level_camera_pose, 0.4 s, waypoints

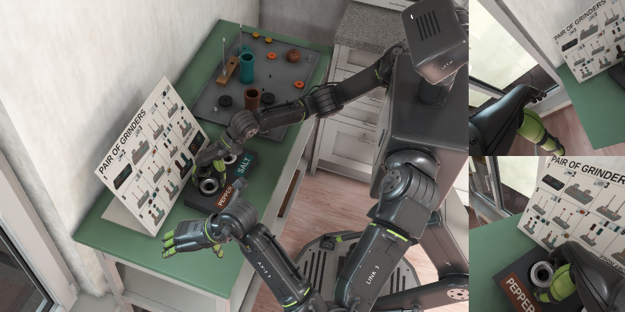R -79 1254 887, -2 93 -37, -100 0 5, 37, tips 15 9 125, 15 78 125, 6 43 74, -10 40 66, -22 39 59. L -91 1060 567, 0 100 0, 97 0 -24, 96, tips 15 12 123, 21 -106 124, 4 -106 125, -13 -107 122, -28 -104 102. Base. Camera 2085, 0 78 62, 100 0 0
R480814472498593463400500505037t500500500i500500500m500500500r500500500l500500500 L477765392500600500597500476096t500500500i500500500m500500500r500500500l500500500 B500500500

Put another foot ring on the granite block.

R480814472498593463400500505020t500505500i500493500m500500499r500500499
